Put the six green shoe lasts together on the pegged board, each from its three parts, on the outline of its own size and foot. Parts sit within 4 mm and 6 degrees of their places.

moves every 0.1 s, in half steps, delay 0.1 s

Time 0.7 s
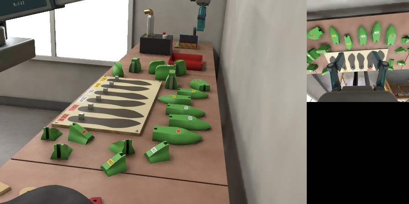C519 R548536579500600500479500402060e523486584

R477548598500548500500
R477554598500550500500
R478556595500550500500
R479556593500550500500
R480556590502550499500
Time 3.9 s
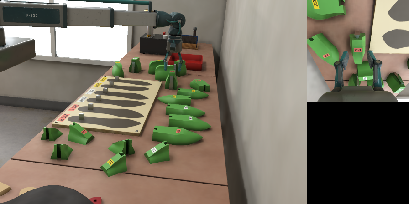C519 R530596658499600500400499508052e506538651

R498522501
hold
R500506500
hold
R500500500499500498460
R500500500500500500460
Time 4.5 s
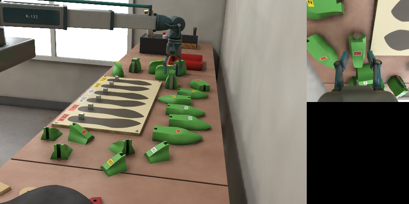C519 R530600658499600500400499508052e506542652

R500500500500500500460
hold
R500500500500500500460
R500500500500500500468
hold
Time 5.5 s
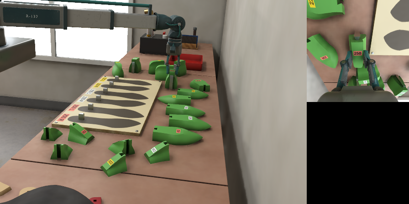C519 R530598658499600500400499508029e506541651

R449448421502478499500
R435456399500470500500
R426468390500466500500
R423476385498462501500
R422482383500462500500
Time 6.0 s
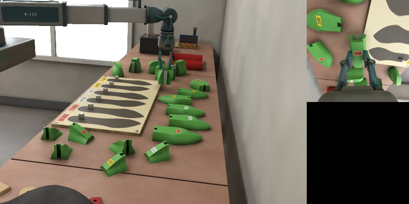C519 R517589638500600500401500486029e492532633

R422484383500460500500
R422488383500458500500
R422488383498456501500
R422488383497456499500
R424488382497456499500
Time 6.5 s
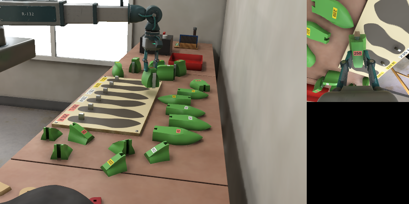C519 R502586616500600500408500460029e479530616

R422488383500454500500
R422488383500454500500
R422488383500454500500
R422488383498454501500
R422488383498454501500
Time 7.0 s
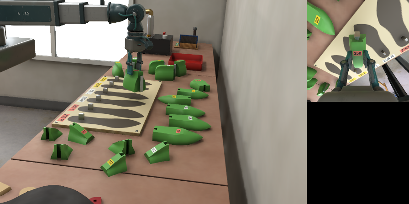C519 R486584591500600500426501433029e463529595

R422490383498454501500
R422490383500456500500
R422490383500456500500
R424490382498458501500
R424490382498458501500
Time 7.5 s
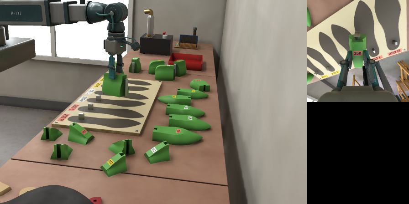C519 R468582564500600501454501411029e444527571

R424494382498460501500
R422498383500460500500
R426504390498464501500
R433512400498468501500
R446520420498476501500
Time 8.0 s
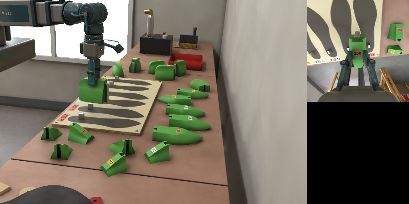C519 R454582543500600500478500403029e433527556

R463526443500484500500
R478528467
R490524485500496500500
R497516495
R500508500
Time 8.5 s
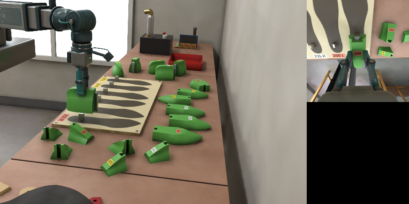C519 R447588533500600500487500401029e426531546

hold
R501502502
hold
hold
R500498500
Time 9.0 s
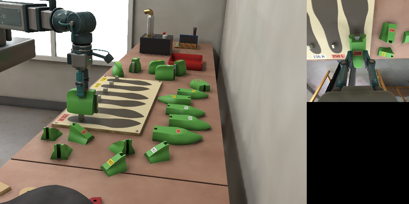C519 R447589533500600500487500401029e426532546

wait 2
R500506500
R500512500
R501518502
R501520502
R500522500
R500526500
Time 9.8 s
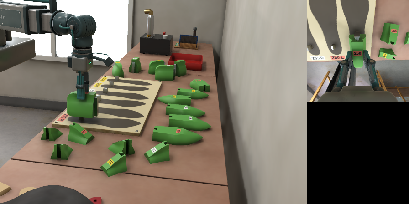C519 R448592533500600500487500401029e427536547

R500526500
R500524500
R500516500
hold
hold
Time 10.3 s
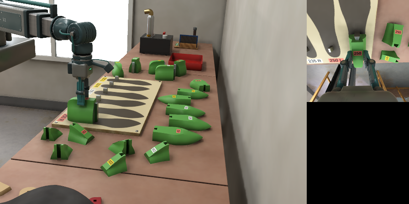C519 R448597533500600500487500401029e427539546

hold
R500504500500500500520
hold
hold
R500500500
hold
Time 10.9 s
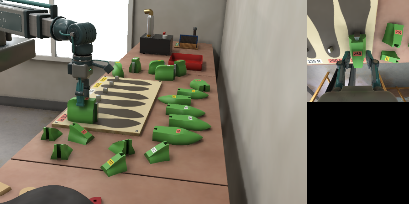C519 R448597533500600500487500401049e427539547

hold
R500490500
R500470500
R504450507500502500500
R510438519500504500500
R523442544500510500503
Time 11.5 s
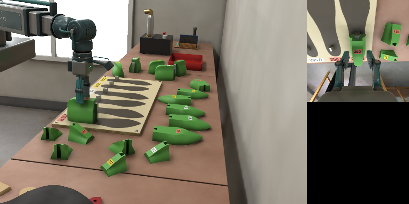C519 R448592534500600500487500401049e427534547

R538454575500518500500
R552468602500526500500
R560480617500532500500
R563488623500534500500
R564494625500536500500
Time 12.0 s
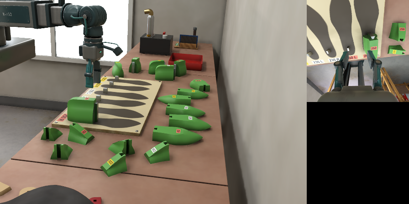C519 R456584549500600500474499403052e433529559

R564496625502536499500
R564500625502538499500
R564500625502538499500
R564502625502540499500
R564502625502540499500
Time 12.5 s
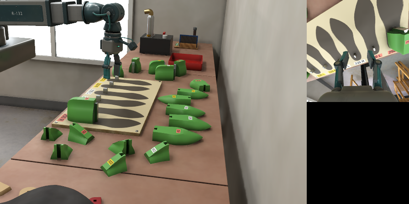C519 R470583577500600499447499415052e447528585

R564502625502542499500
R564502625502542499500
R564502625500542500500
R564502625500542500500
R564500625502544499500
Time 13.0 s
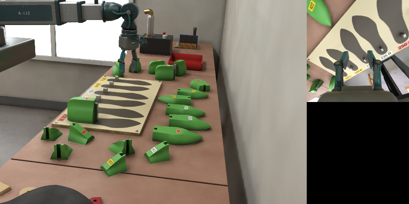C519 R484584603500600499424499435052e460528606

R564500625502544499500
R564500625502544499500
R564502625502544499500
R564502625502544499500
R564502625502544499500
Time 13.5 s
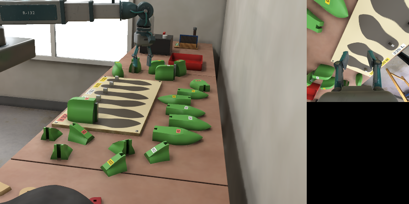C519 R496584626500600499409499459052e471528623

R564500625500544500500
R564500625500544500500
R564500625500542500500
R564502625502542499500
R564502625502542499500
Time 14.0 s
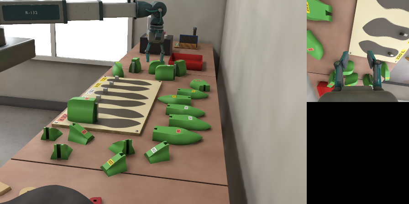C519 R509584652500600499401500489052e485528646

R564502625502542499500
R564500625502540499500
R564500625500538500500
R564502625500538500500
R564504625500538500500
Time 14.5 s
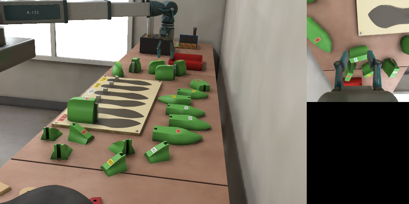C519 R524584681500600499402500521052e502528674

R563506623502536499500
R563510623502534499500
R562514621502534499500
R557520612500530500500
R548526595500524500500
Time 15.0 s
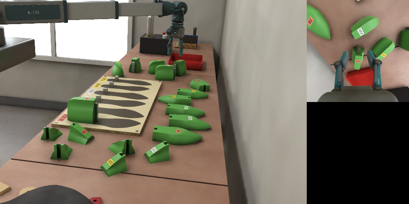C519 R536586704500600500410500543052e514530693

R534530568500516500500
R522530541502510499500
R511524521
R505516509
hold
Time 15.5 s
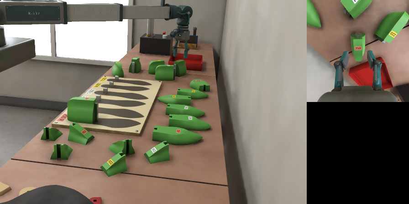C519 R543592718500600500416500554052e521535706

hold
hold
hold
R499512503
R499522503
R499534503
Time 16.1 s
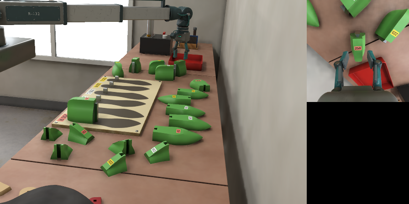C519 R543594719500600500416500554052e521537707

R501536502
R500530500
R500522500
R500512500
hold
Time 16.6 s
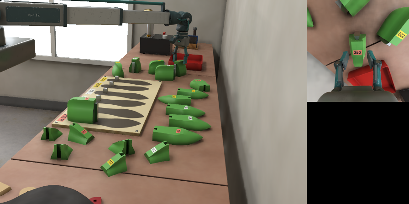C519 R543600719500600500416500554052e521542707

hold
R500500500500500500460
R500500500500500500460
R500500500500500500460
hold
R500500500500500500460
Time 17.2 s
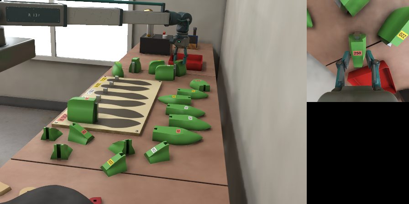C519 R543600719500600500416500554033e521542707

R500500500500500500467
hold
hold
R500490500
R500470500
R497440495
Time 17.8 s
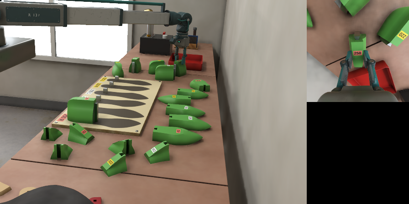C519 R543600719500600500416500554029e521541707

R491408487500496500500
R479394466500490500500
R463398438500482500500
R449416412500476500500
R439440394500468500500
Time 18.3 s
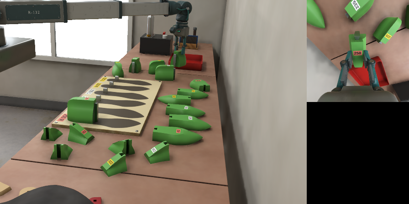C519 R540582713500600500413500549029e516524699

R434460385500464500500
R433478382500460500500
R430488381500460500500
R431494378498458501500
R429500379498456501500
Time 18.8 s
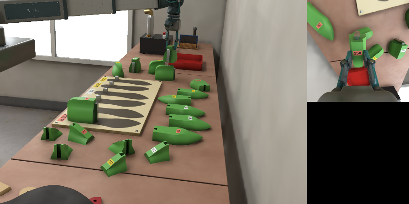C519 R526575689500600501403500524029e501520676

R431502378498454501500
R429502379500454500500
R431502378500454500500
R429502379500454500500
R430502381500452500500
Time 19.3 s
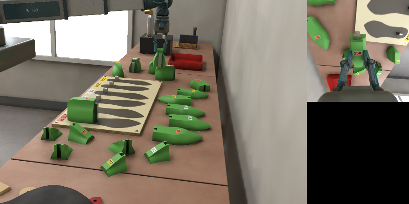C519 R513575666500600500400500494029e489521658

R430502381498452501500
R432502380498452501500
R432504380498452501500
R432504380500452500500
R430502381500452500500
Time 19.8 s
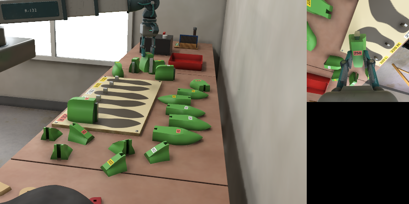C519 R498576641500600500408500461029e474522635

R430502381500452500500
R430502381500452500500
R432502380500452500500
R432502380497452499500
R431502378497452499500
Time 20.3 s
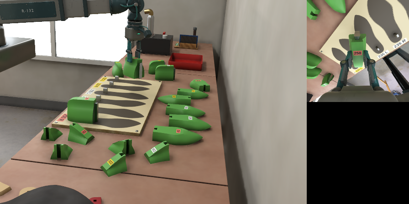C519 R484577616500600501427500432029e459523614

R429502379497454499500
R429502379500454500500
R430504381500456500500
R432506380498458501500
R432508380498458501500
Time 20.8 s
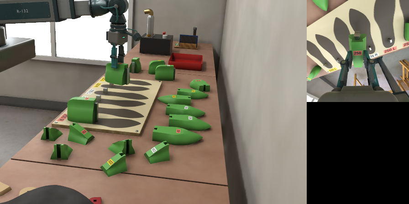C519 R469578591500600501453501412029e444524593

R432512380498460501500
R433518386498464501500
R439524399498468501500
R452530419498476501500
R468534444500484500500
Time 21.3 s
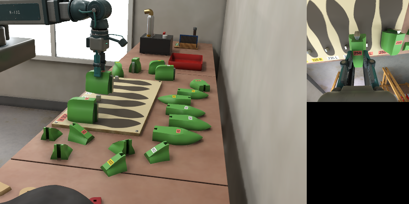C519 R454582564500600500481500402029e430528571

R482532466500490500500
R492526486
R497518495
hold
hold
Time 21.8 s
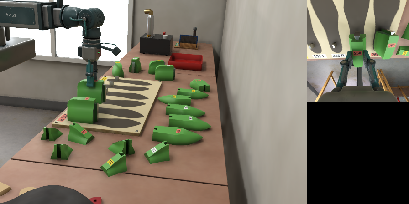C519 R451588559500600500487500401029e428532568

R500500500
hold
hold
R499506503
R499514503
R499518503
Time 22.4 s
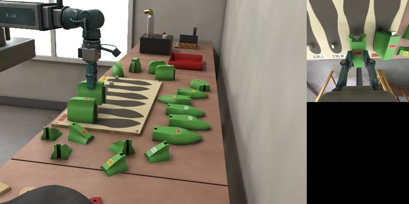C519 R451590559500600500487500401029e427533568

R500520500
R500522500
R500526500
R500526500
R500524500
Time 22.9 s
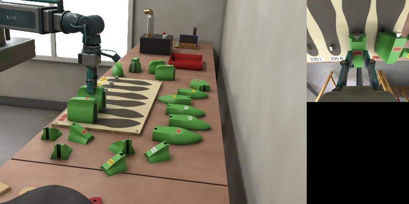C519 R451595559500600500487500401029e427538568

R500516500
hold
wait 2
R500504500500500500520
hold
hold
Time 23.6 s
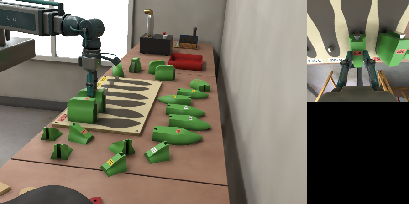C519 R451597559500600500487500401029e428539568

hold
hold
hold
R500490500
R500470500
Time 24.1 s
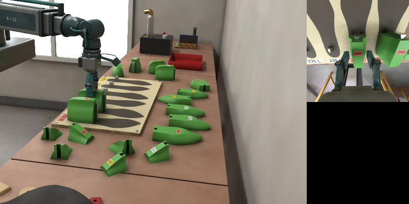C519 R451597559500600500487500401049e428539568

R504452507
R510440519
R524442546
R542454575500498500500
R555468600500496500500
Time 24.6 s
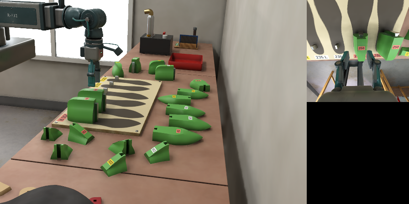C519 R453587563500600500487500401049e429532570

R563482614500494500500
R567490621
R568496623500494500500
R568498623502494499500
R568500623502494499500
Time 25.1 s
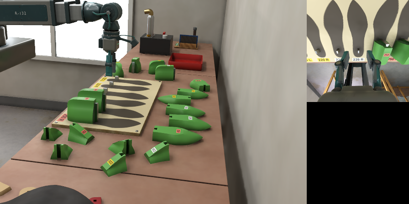C519 R468584589500600499492499400049e443528593

R568502623502494499500
R568504623502494499500
R568504623502494499500
R568504623502494499500
R568502623500494500500
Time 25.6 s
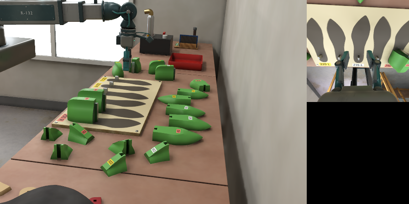C519 R482584615500600499496499400049e457529614

R568502623500494500500
R568502623501494502500
R567502621503492501500
R568504623
R568502623502494499500
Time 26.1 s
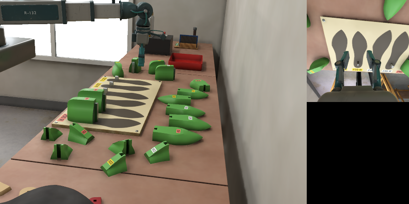C519 R496585640500600500501500400049e472529635

R566502624502494499500
R568504623500494500500
R567506621500494500500
R568508623500494500500
R567510621502494499500
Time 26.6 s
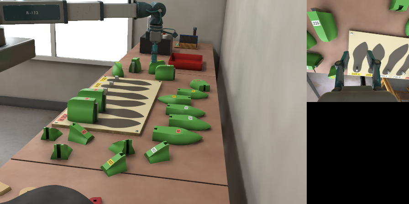C519 R509586664500600499504499400049e484530654

R566516619502494499500
R560522609
R550528594500496500500
R536530567
R522530541
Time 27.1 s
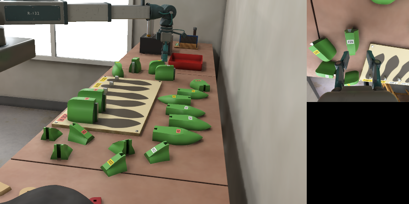C519 R521590686500600499508499400049e497533675

R513524520
R505516509
R502508504
hold
hold
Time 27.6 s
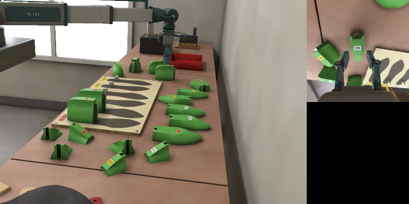C519 R523594690500600499508499400049e501537680

hold
R500518500
R499534503502498499500
R499542503
R499536503
R500522500500500500500
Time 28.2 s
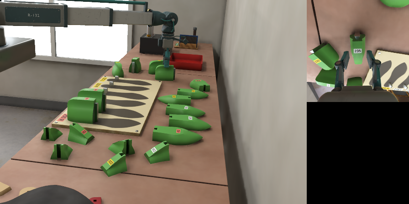C519 R523599691500600500509500400049e500542680

R500512500
hold
R500500500500500500460
R500500500500500500460
R500500500500500500460
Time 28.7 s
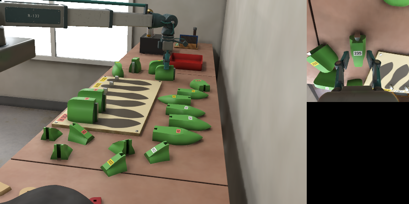C519 R523601691500600500509500400044e501543680

R500500500500500500460
R500500500500500500467
hold
R500498500
R498482496
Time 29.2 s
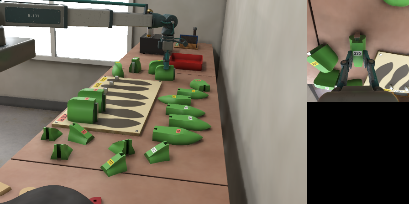C519 R523601690500600500509500400027e501543680

R493464490
R477448465500502500500
R457444437500504500500
R440452409
R429462393500506500500
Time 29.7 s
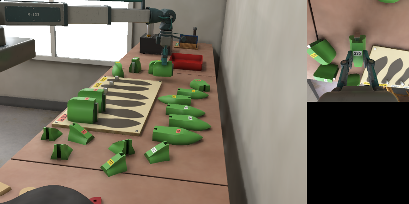C519 R518592682500600500507500400027e495535672

R426472386500506500500
R425478384500508500500
R422482383
R422484383498508501500
R422486383498508501500
